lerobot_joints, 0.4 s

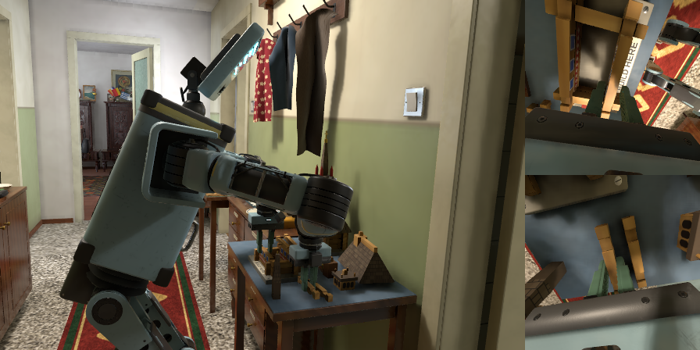R joints 103 44 -107 116 -108 72 -16, 406 -189 27, 0 1 -100, 100 4 0, 14. L joints 97 18 -95 117 -108 90 11, 338 24 71, 0 3 -100, -100 0 0, 25. Torso joints 437. Base. Camera -41 -1168 517, 29 94 -16, 96 -29 3
{"right_j1.pos": 103.4, "right_j2.pos": 44.2, "right_j3.pos": -107.2, "right_j4.pos": 116.3, "right_j5.pos": -107.7, "right_j6.pos": 71.7, "right_j7.pos": -16.0, "right_grip.pos": 13, "left_j1.pos": 96.7, "left_j2.pos": 17.7, "left_j3.pos": -94.8, "left_j4.pos": 117.2, "left_j5.pos": -108.0, "left_j6.pos": 90.2, "left_j7.pos": 10.7, "left_grip.pos": 23, "t1.pos": 436.7, "forward.pos": 0.0, "left.pos": 0.0, "turn_left.pos": 0.0}

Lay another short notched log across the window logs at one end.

{"right_j1.pos": 109.6, "right_j2.pos": 42.9, "right_j3.pos": -105.7, "right_j4.pos": 120.2, "right_j5.pos": -101.5, "right_j6.pos": 75.5, "right_j7.pos": -38.3, "right_grip.pos": 0, "left_j1.pos": 100.1, "left_j2.pos": 26.7, "left_j3.pos": -92.3, "left_j4.pos": 117.2, "left_j5.pos": -104.1, "left_j6.pos": 89.7, "left_j7.pos": 0.6, "left_grip.pos": 23, "t1.pos": 437.0, "forward.pos": 0.0, "left.pos": 0.0, "turn_left.pos": 0.0}
